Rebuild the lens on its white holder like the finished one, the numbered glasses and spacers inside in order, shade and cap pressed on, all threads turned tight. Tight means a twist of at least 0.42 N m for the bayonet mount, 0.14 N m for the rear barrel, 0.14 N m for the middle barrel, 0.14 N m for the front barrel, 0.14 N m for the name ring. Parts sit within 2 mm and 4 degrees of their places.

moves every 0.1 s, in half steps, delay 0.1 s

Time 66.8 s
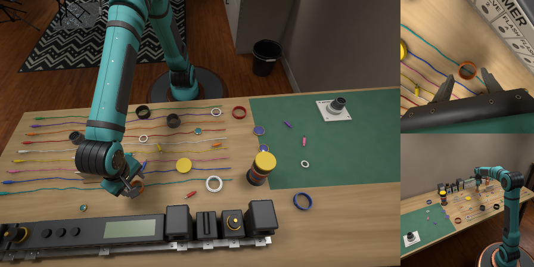C558 R435661297500600500445500417062

R500536500
R500534500
R501526502
hold
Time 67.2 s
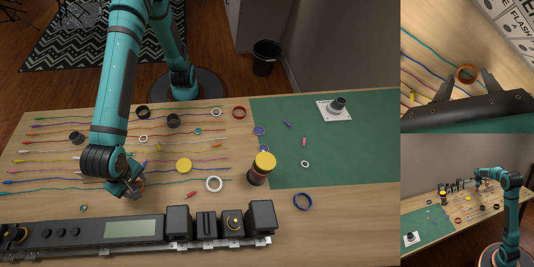C558 R435666297500600500445500417062

hold
hold
hold
R501498502500500500477
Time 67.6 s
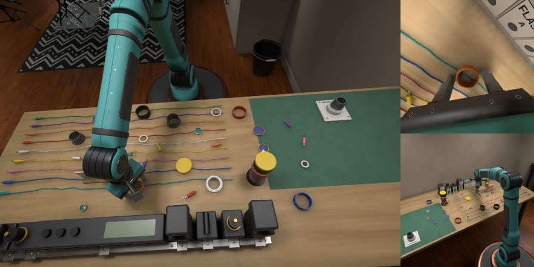C558 R435668297500600500445500417062

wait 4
R501498502500500500492
hold
hold
R504484503
R509468504
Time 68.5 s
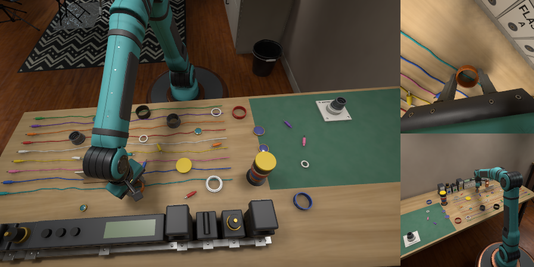C558 R435668297500600500445500417046

R526454511
R547448520501498502500
R580456534
R609466546501496502500
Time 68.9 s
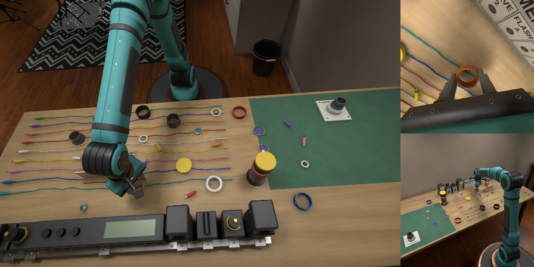C558 R438663298500600500445500417046

R630476555501494502500
R640482558501494502500
R646484560501494502500
R646484560501494502500
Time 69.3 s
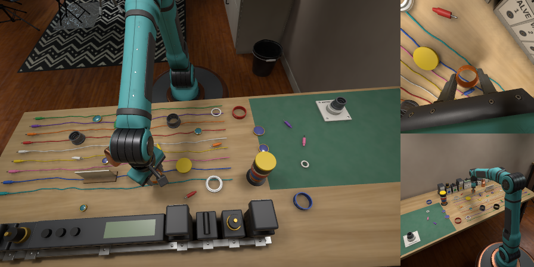C558 R455659305499600500447500415046

R647484562503494501500
R647484562503494501500
R647484562503494501500
R647484562503494501500
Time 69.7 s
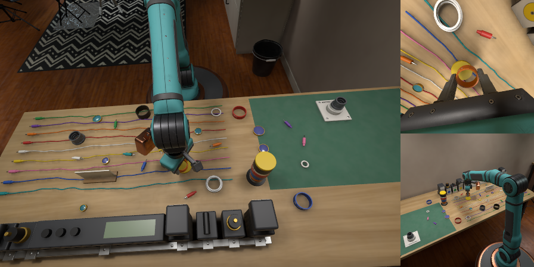C558 R478657313497600501449500414046

R647484562501494502500
R647484562501494502500
R645486563
R645486563503494501500
